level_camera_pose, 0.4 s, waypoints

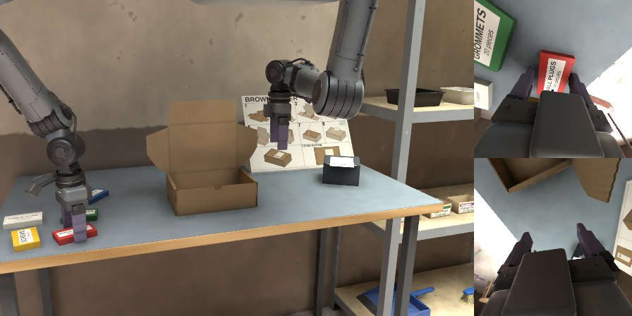R 127 295 1274, 0 100 0, -13 0 99, 91. L -397 452 975, -1 100 0, 61 0 -79, 71. Base. Camera 467, 0 26 97, 100 0 0
R532574569500600500487500599091 L401613494499600500561500421071 B500500500

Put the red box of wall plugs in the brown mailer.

L401613494499600500561500421029
